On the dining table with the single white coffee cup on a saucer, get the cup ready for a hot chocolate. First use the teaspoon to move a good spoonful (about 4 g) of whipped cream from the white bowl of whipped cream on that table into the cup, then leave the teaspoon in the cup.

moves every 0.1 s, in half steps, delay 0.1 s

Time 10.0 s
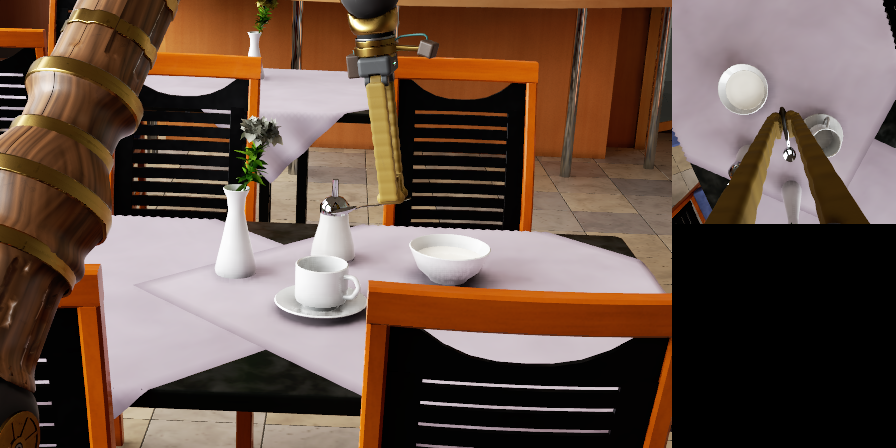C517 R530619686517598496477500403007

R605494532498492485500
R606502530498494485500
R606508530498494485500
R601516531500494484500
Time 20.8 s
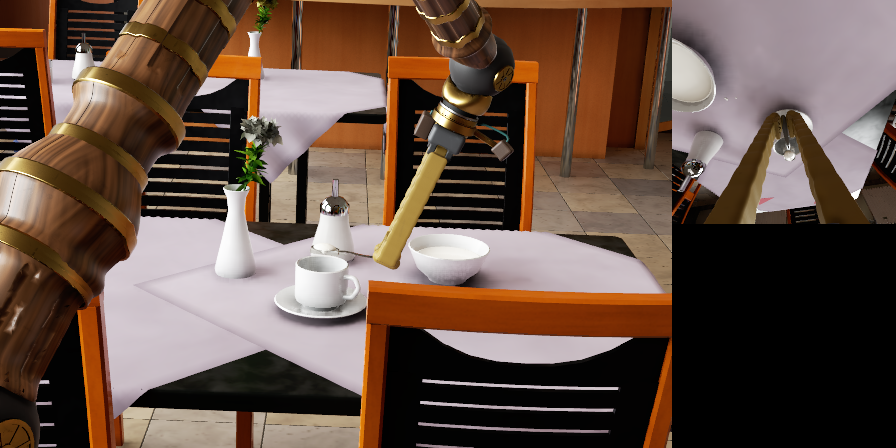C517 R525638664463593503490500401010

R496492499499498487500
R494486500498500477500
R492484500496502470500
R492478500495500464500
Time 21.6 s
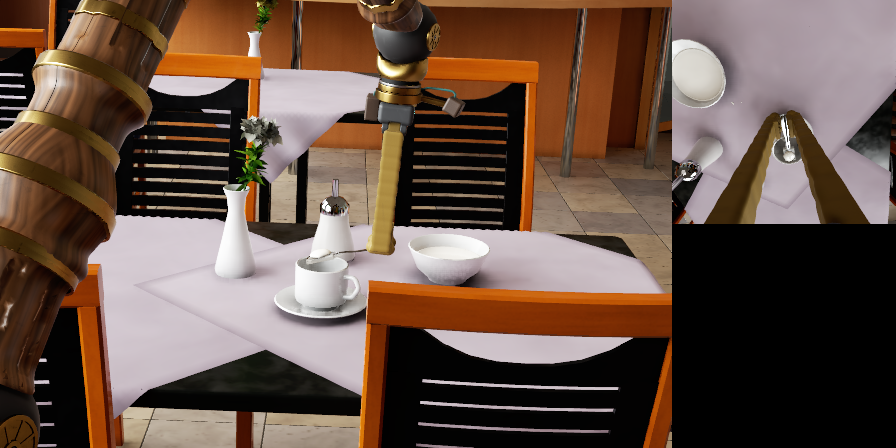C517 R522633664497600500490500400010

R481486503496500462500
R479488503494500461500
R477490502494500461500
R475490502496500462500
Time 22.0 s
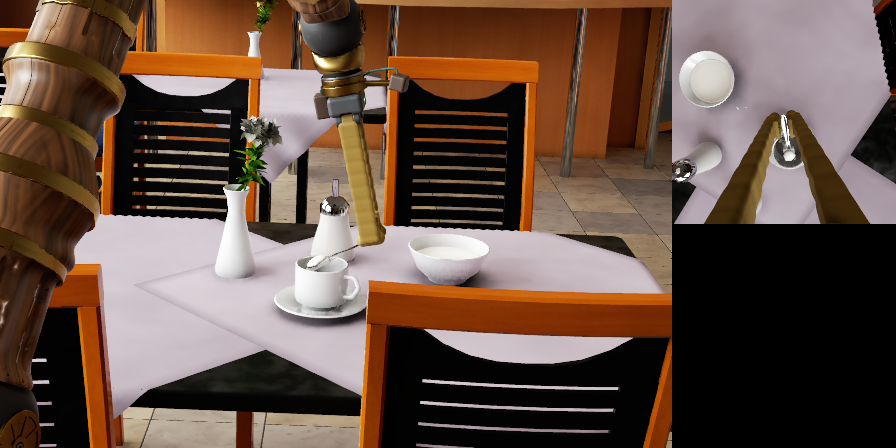C517 R517630664529596497490500400010

R472490503496500462500
R470492502495500464500
R472494503496500468500
R481496503498500477500
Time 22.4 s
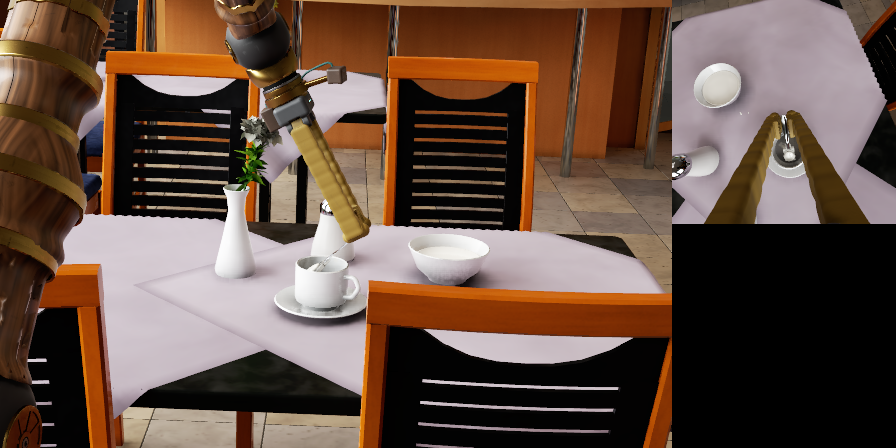C517 R512628665551586495490500400010

R487500503500500485500
R494502500
R496504501498500499500
R498504499
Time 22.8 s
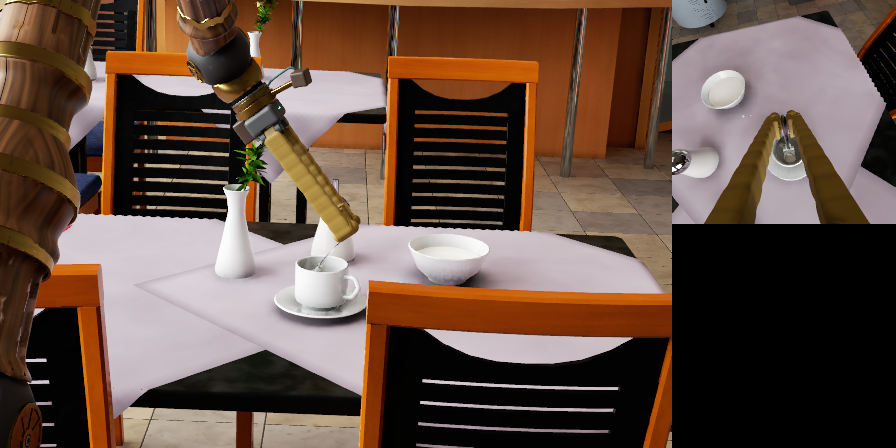C517 R509628665562579495490501400010

R498504499
hold
R498502499
R498504499
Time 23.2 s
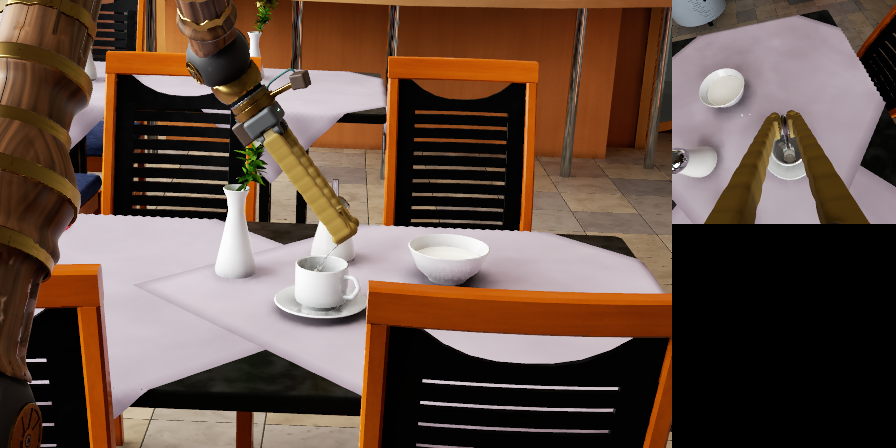C517 R509629665561579494490500400010

R500504500
R500504500
R502502499
R506502500
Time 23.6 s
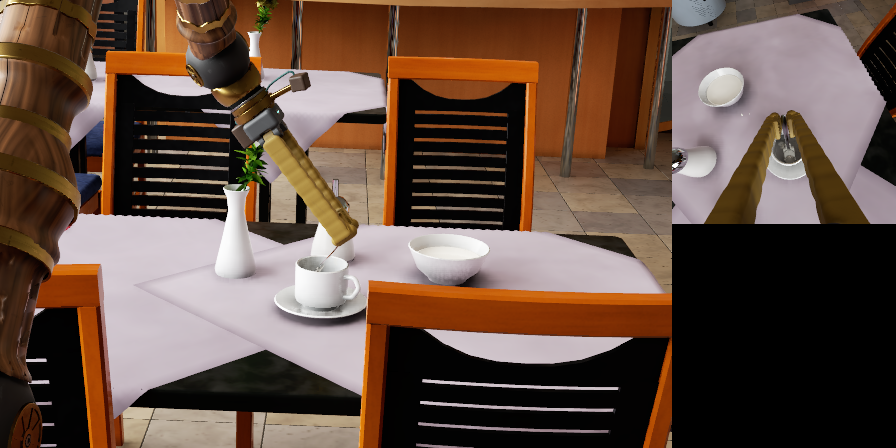C517 R509630665561579494490500400010

R511500499
R511502499
R511502499501500502500
R511506499502500509500
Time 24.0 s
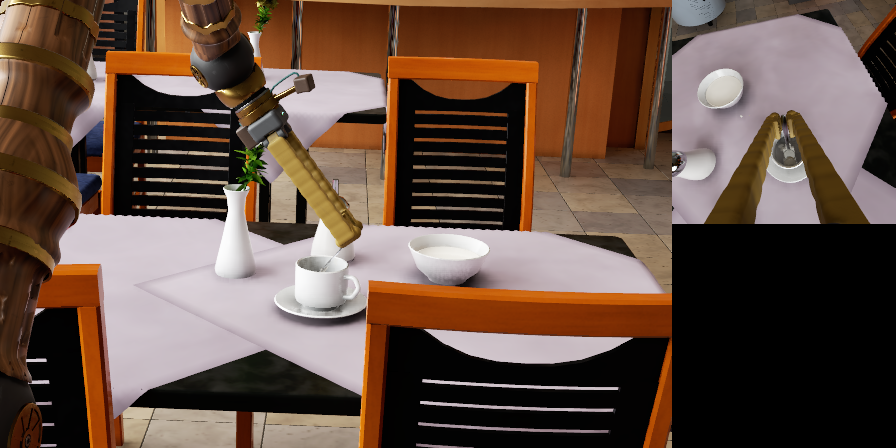C517 R510630665561579494490500400010

R511510499502500515500
R511512499503500521500
R509514498502500523500
R507514498502500523500
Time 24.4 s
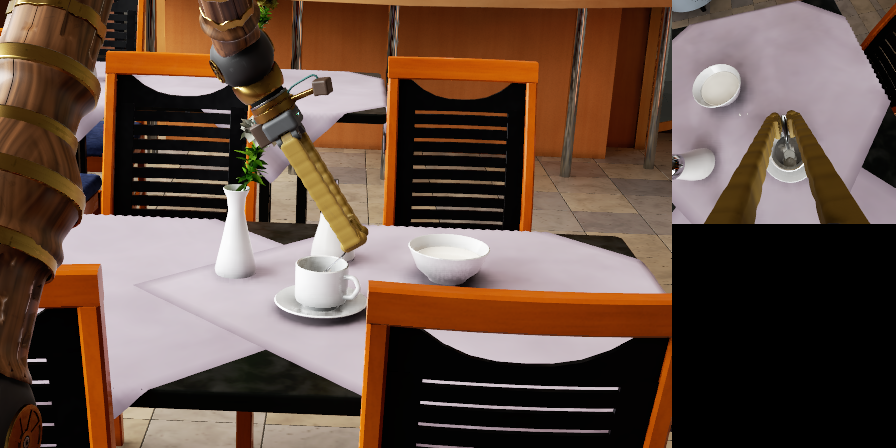C517 R513632665553585495490500400010

R506514500503500521500
R506510500504500518500
R504506499503500511500
hold
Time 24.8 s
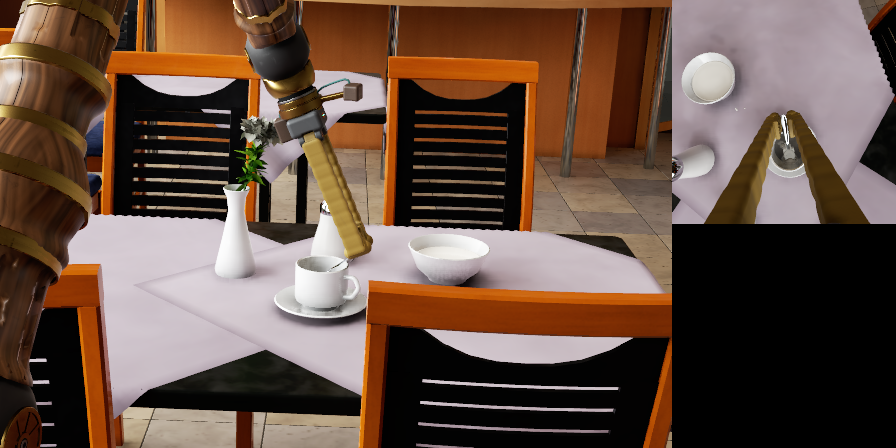C517 R514635665539592496490500400010

hold
hold
hold
hold
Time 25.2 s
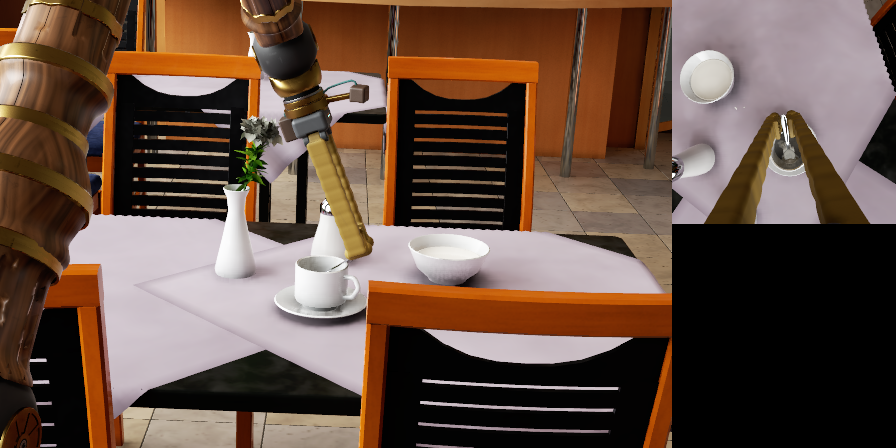C517 R514636665538593497490500400010

hold
hold
R500500500500500500516
hold
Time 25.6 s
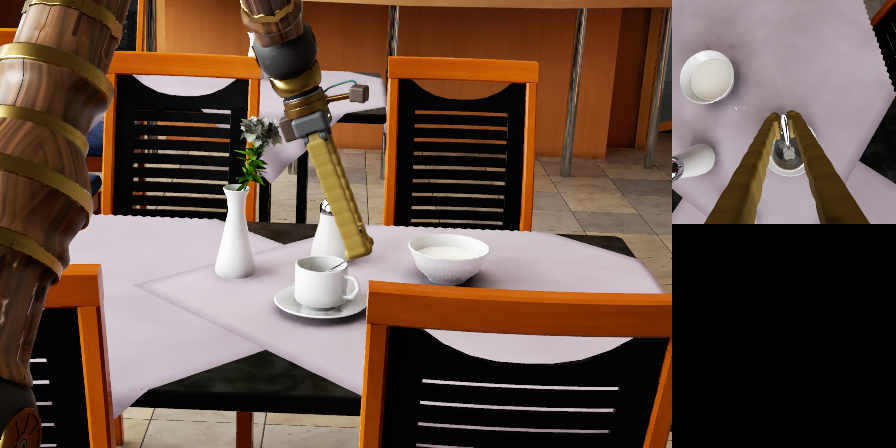C517 R514636665538593497490500400010

hold
hold
hold
hold
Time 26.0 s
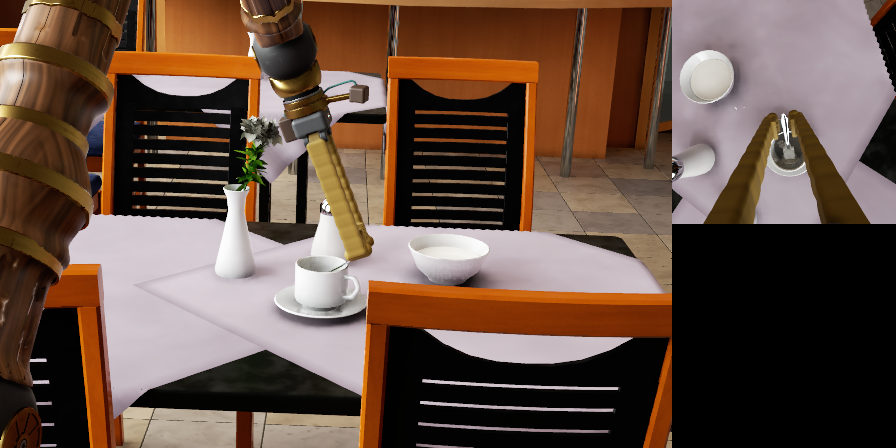C517 R514636665538593497490500400023

R500496500500500500518
R498488501
R494476500500500500531
R492460500
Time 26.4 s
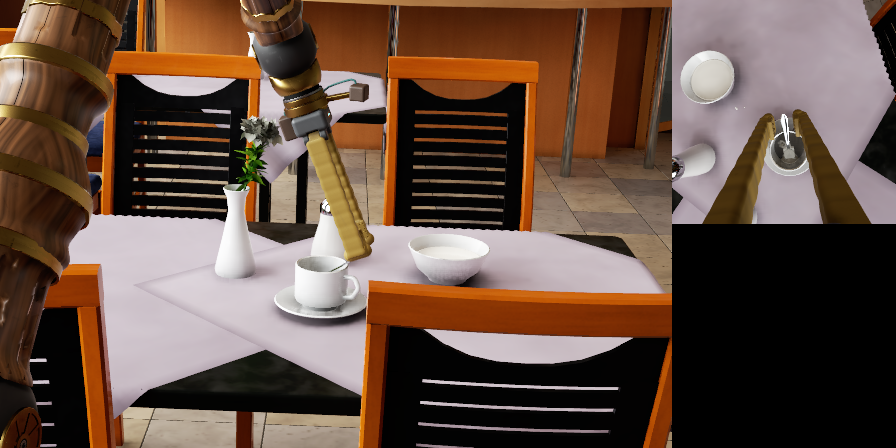C517 R514635665538593497490500400038

R490446499499500502534
R494432500500500508500
R500422500501500513526
R508420500501500519500
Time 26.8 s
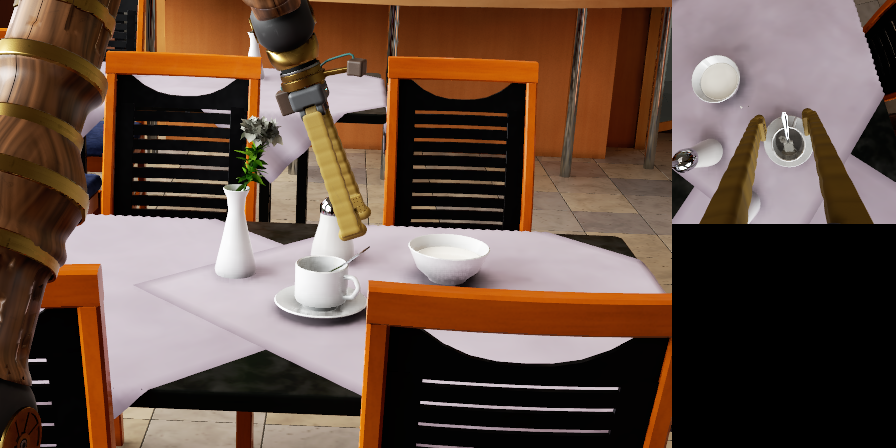C517 R512624665535593497490500400074

R511424499503500521500
R511442499502500517500
R507464498501500511500
R504484501
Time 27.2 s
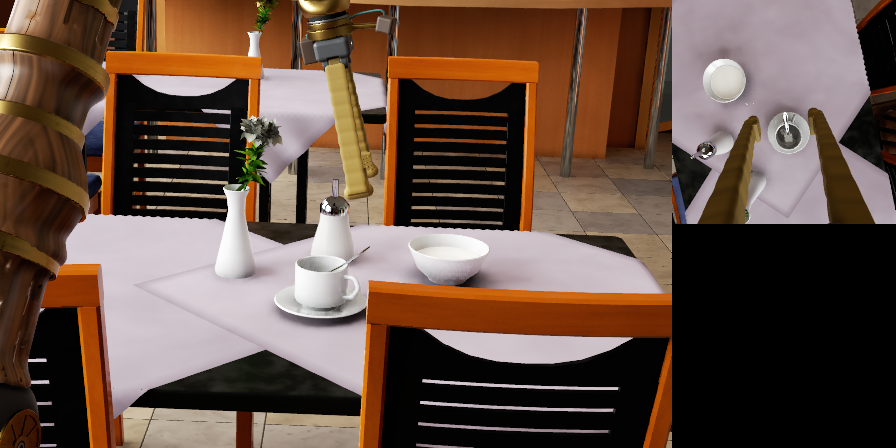C517 R514608665523597498490500400091

R502494501
hold
hold
hold
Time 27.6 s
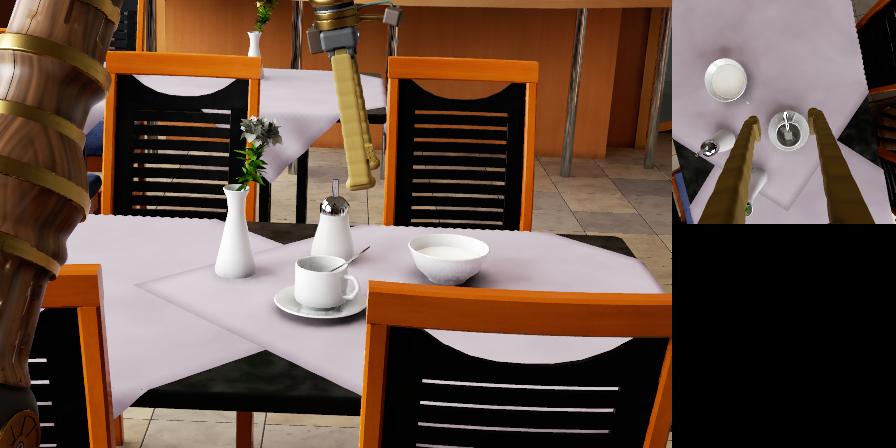C517 R515606665521598498490500400091

hold
hold
hold
hold
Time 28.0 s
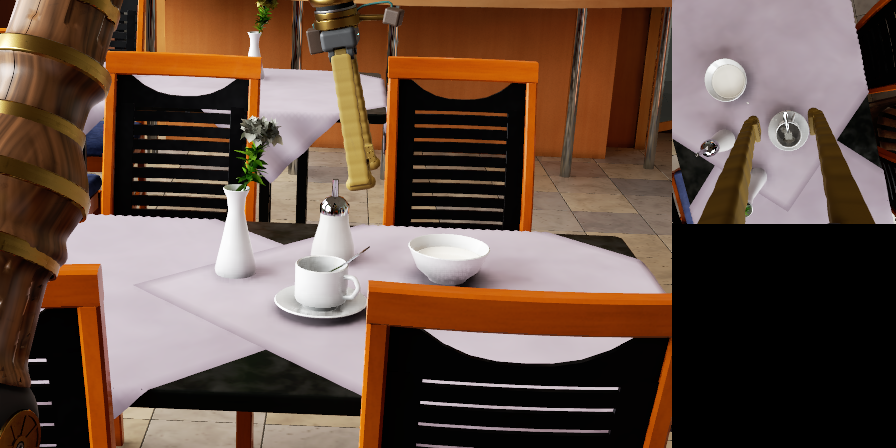C517 R515606665521598498490500400091

hold
hold
hold
hold
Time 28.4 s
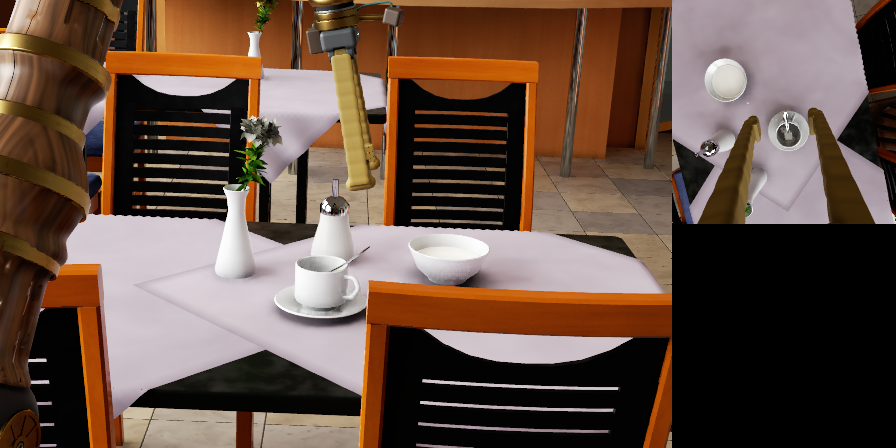C517 R515606665521598498490500400091

hold
hold
hold
hold
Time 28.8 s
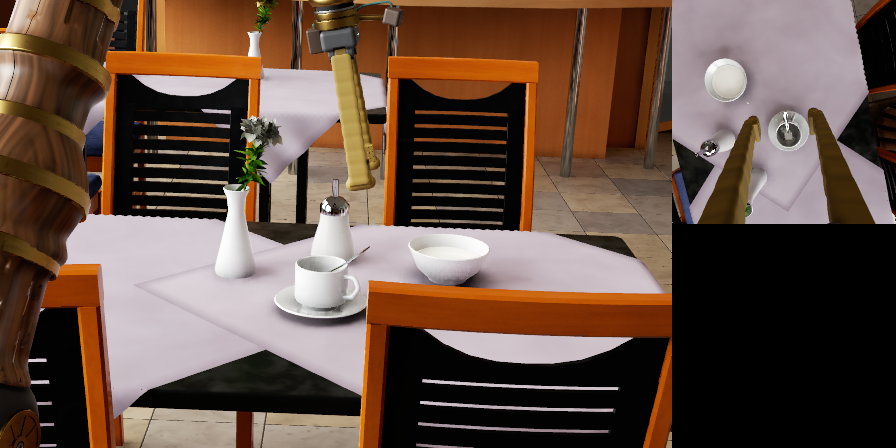C517 R515606665521598498490500400091

done
